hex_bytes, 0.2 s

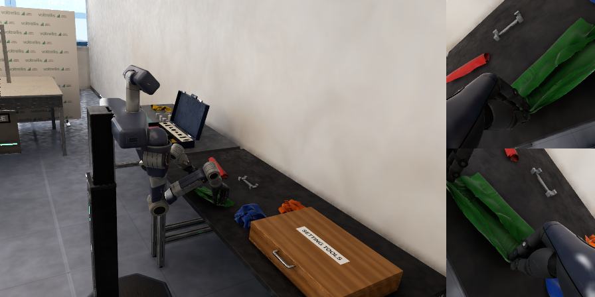R 37 901 1624, -4 100 -4, 50 5 86, 0, tips 16 40 126, 26 50 126, 4 48 127, -13 47 122, -28 49 110. L -98 900 1774, -4 100 -4, -80 -5 -59, 0, tips 16 -41 126, 23 -55 127, 4 -48 125, -12 -47 121, -28 -49 110. Base. Camera 1799, 3 35 94, 100 -8 0

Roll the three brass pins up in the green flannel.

7F88177DD80280381DFFF8008008008008008008008008008008008008008008008027F57DE800800800FFF800800800800800800800800800800800800800800800800800800
